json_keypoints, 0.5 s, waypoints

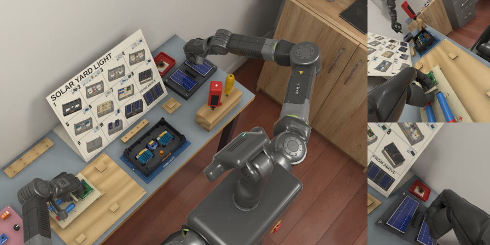R 548 -431 912, 0 1 -100, 100 7 0, 0, tips 22 44 81, 18 46 124, 6 44 74, -10 40 66, -22 39 59. L 473 237 857, 2 1 -100, -1 100 1, 3, tips 15 -38 124, 24 -57 125, 6 -57 125, -10 -40 64, -21 -39 58. Base. Camera -116 462 2347, 30 -41 -86, -73 -68 6
{"right": {"points": [548.0, -432.0, 1032.0, 538.1, -432.1, 912.0, 558.1, -430.7, 912.0], "thumb": [21.5, 43.8, 80.5], "index": [17.6, 45.7, 123.7], "middle": [6.1, 43.6, 74.3], "ring": [-9.9, 40.2, 66.1], "little": [-22.0, 39.0, 59.5]}, "left": {"points": [470.4, 235.3, 976.6, 472.5, 248.4, 856.8, 472.7, 225.1, 856.5], "thumb": [15.1, -38.3, 124.0], "index": [23.7, -56.6, 125.1], "middle": [6.1, -56.6, 124.7], "ring": [-10.0, -40.2, 64.0], "little": [-21.3, -39.1, 57.6]}, "base": [0.0, 0.0, 0.000]}

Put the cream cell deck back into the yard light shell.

{"right": {"points": [547.9, -432.1, 1032.1, 538.1, -432.2, 912.1, 558.0, -430.7, 912.1], "thumb": [21.9, 44.6, 80.8], "index": [17.1, 47.9, 124.1], "middle": [6.1, 43.5, 74.5], "ring": [-9.9, 40.2, 66.4], "little": [-22.0, 39.0, 59.4]}, "left": {"points": [468.7, 227.0, 993.6, 470.9, 238.5, 873.7, 471.0, 218.5, 873.5], "thumb": [17.1, -54.0, 118.1], "index": [22.1, -49.3, 122.5], "middle": [5.6, -50.3, 121.9], "ring": [-9.9, -40.2, 58.9], "little": [-21.0, -39.9, 53.6]}, "base": [0.1, 0.0, 0.000]}
